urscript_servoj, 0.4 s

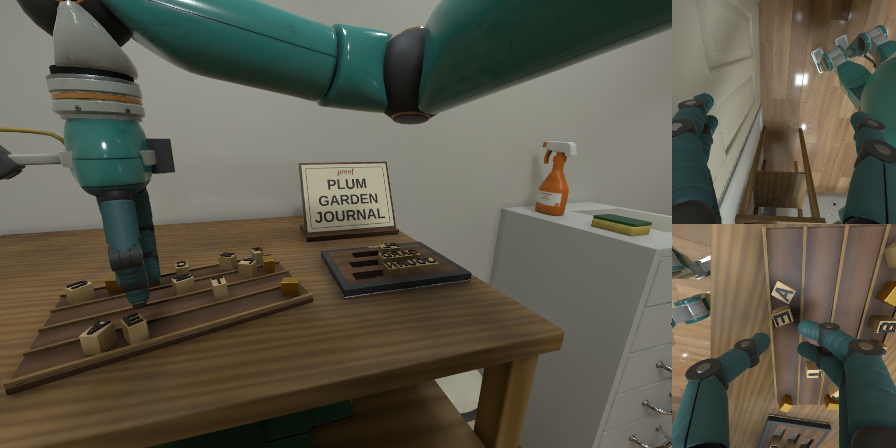R joints 87 49 -58 102 82 -98 82, 485 -114 71, 0 0 -100, 97 -23 0, 26, tips 0 -22 146, 12 21 147, -12 21 147. L joints -42 95 105 140 -47 109 -64, 194 339 275, 1 1 -100, -50 -87 -1, 126, tips 0 75 145, 12 -74 147, -12 -74 147. Torso joints 435. Base. Head -46 16. Camera 169 -67 199, 67 -69 -27, -72 -70 0
servoj([1.5240, 0.8577, -1.0081, 1.7762, 1.4242, -1.7097, 1.4315]) # right
rq_move(202) # right
set_thumb([0.000, -0.022, 0.146]) # right
set_index([0.012, 0.021, 0.147]) # right
set_middle([-0.012, 0.021, 0.147]) # right
servoj([-0.7367, 1.6606, 1.8364, 2.4362, -0.8232, 1.8957, -1.1155]) # left
rq_move(0) # left
set_thumb([0.000, 0.075, 0.145]) # left
set_index([0.012, -0.074, 0.147]) # left
set_middle([-0.012, -0.074, 0.147]) # left
set_torso([0.435])
set_base([0.000, 0.000, 0.0000])
set_head([-0.7994, 0.2762])

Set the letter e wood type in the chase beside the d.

servoj([1.5110, 0.8413, -1.0192, 1.7650, 1.4028, -1.6957, 1.4568]) # right
set_index([0.012, 0.022, 0.147]) # right
set_base([0.000, 0.000, 0.0001])
